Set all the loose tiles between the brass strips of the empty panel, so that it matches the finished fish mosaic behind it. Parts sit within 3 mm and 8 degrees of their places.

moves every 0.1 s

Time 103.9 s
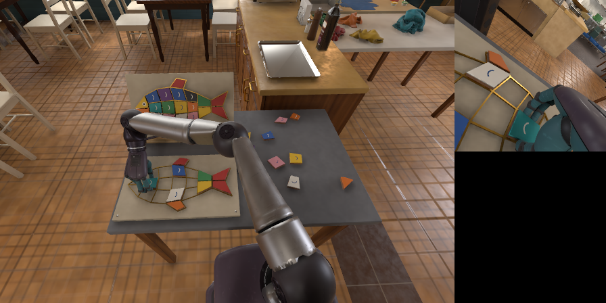C552 R427668345501600498502498400038t515519624i524573626m506571625r490543556l478542551e503604342 E497552

R501498499t500495500i500505500m500505500
R501492499t500495500i500506500m500506500r500500503l500498504e500501500
R503486499t500495500i500506500m500506500r500499504l500499503
R512479501500502500500t500495500i500506499m500507500r500498507l501498506
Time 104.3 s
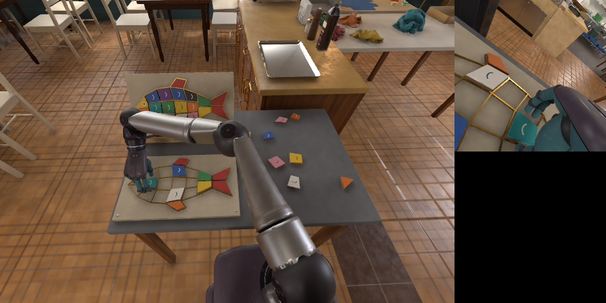C552 R427666345501600498502498400049t515514624i524579626m506578625r490542559l478540554e504603342 E497552

R523477504500505500500
R541481508500509500500r500501503l500500503
R555488512501512500500r500500502l500500502
R568495514500515501500m500501500l500500502e578485512
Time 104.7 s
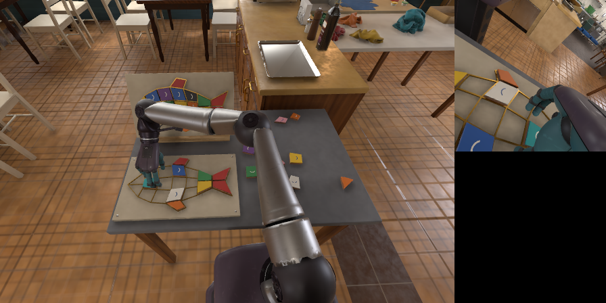C552 R441659348501600499491499400057t515511624i524583625m506582625r490541564l478539558e518597345 E497552

R574498515500516501500e584488506
R578499515500517500500r500499501e585491500
R578499515500518500500e581489492
R578499516500518500500r500500501e578490486
